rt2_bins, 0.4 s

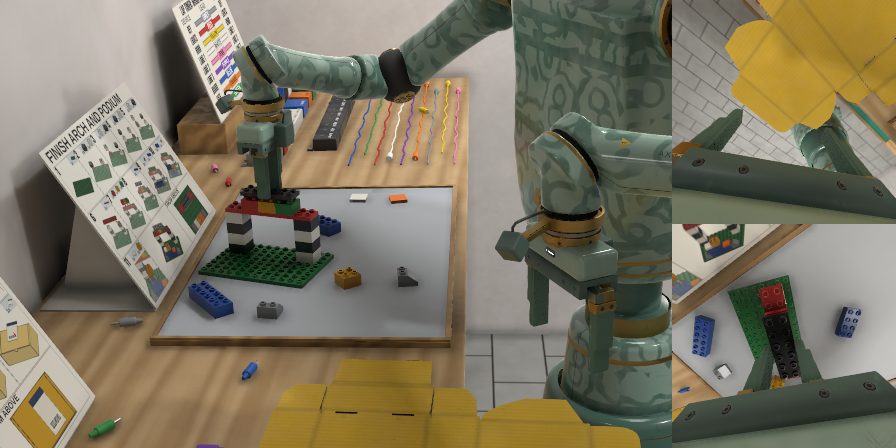R 437 -388 140, 1 0 -100, -71 -70 0, 31. L 318 320 168, 0 0 -100, -1 -100 0, 110. Base. Camera 905 1207 736, -32 -87 -37, -93 36 -6

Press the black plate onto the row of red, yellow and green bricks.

0 128 128 123 128 128 128 207 128 128 128 128 128 128 0 128 128 128
